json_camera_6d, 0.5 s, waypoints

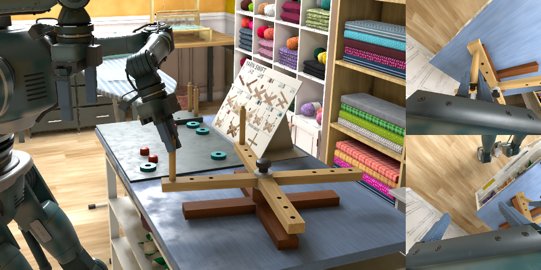R -232 -57 1004, 0 94 33, 17 -32 93, 110. L -72 26 1293, 36 93 9, 50 -27 82, 16. Base. Camera 634, 0 -95 -33
{"right": {"position": [-0.232, -0.057, 1.004], "rotation": [-0.986, -0.055, 0.158, 0.168, -0.323, 0.931], "gripper": 0.110}, "left": {"position": [-0.072, 0.026, 1.293], "rotation": [-0.791, 0.248, 0.559, 0.498, -0.270, 0.824], "gripper": 0.016}, "base": [0.000, 0.000, 0.000]}

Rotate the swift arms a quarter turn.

{"right": {"position": [-0.232, -0.057, 1.005], "rotation": [-0.986, -0.055, 0.158, 0.168, -0.322, 0.932], "gripper": 0.110}, "left": {"position": [-0.036, -0.024, 1.435], "rotation": [-0.791, 0.248, 0.560, 0.496, -0.275, 0.823], "gripper": 0.000}, "base": [0.000, 0.000, 0.000]}
